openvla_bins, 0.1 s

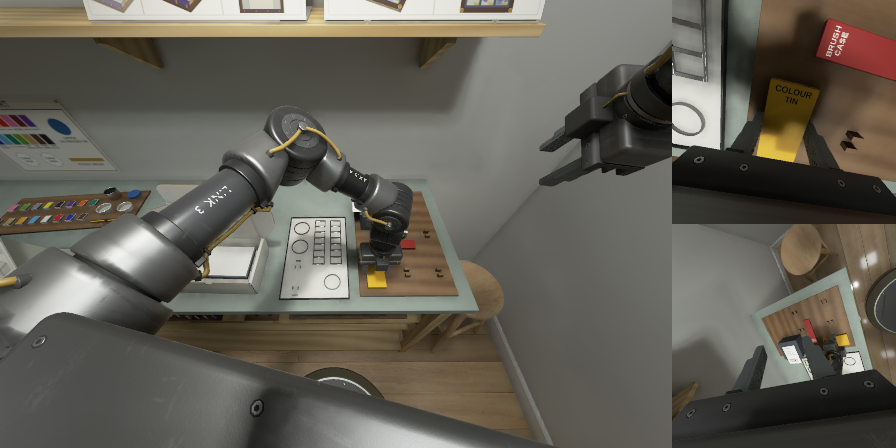R 340 -97 353, 9 23 97, -20 96 -21, 50. L 121 143 691, 0 64 77, 100 -1 1, 54. Base. Head 13 50. Camera 648, 0 -64 -77

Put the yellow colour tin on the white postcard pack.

128 128 128 128 128 128 116 127 117 115 128 128 127 104 128 128 128 128 128
